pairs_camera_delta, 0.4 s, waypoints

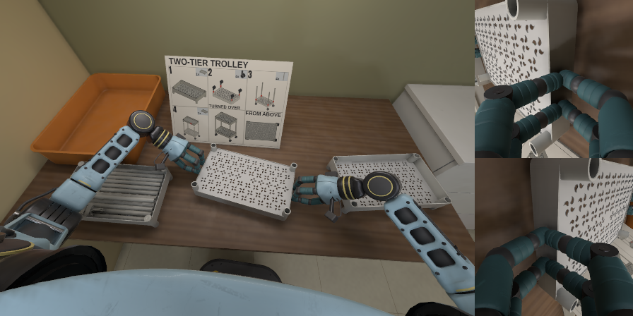R 178 104 582, -71 19 68, -64 -58 -51, 0, tips 19 -10 133, 19 -2 126, -19 -3 127, -19 -12 134. L -122 27 633, 70 56 44, -64 25 72, 0, tips 19 12 131, 19 1 124, -19 1 123, -19 12 131. Base. Head 8 56. Camera 589, 0 -56 -83

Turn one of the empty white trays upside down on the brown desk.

R: position x=-6 y=+3 z=+8 rotation rx=+0.0 ry=-0.1 rz=+0.4 grip=+1 thumb thumb_x=+0 thumb_y=+21 thumb_z=-10 index index_x=+0 index_y=-11 index_z=-6 middle middle_x=+0 middle_y=-13 middle_z=-8 ring ring_x=+0 ring_y=+29 ring_z=-16 | L: position x=+6 y=+6 z=+6 rotation rx=+0.9 ry=+0.4 rz=-0.3 grip=+4 thumb thumb_x=+0 thumb_y=-3 thumb_z=-1 index index_x=+0 index_y=-12 index_z=+6 middle middle_x=+0 middle_y=-11 middle_z=+5 ring ring_x=+0 ring_y=-5 ring_z=-2 | base forward=+0 left=+0 turn_left=+0.0
